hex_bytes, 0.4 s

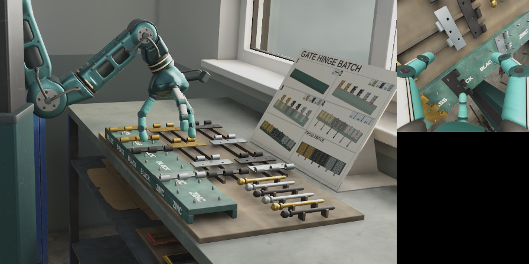R -41 383 1398, 17 90 -41, -62 -23 -75, 123, tips 0 -69 153, 59 34 153, -62 36 153. Base. Camera 476, 1 26 96, 100 -5 0

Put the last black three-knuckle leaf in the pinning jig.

C5A7F9A1381C7BF7FF2DA8008008008008008008127F5801800800800
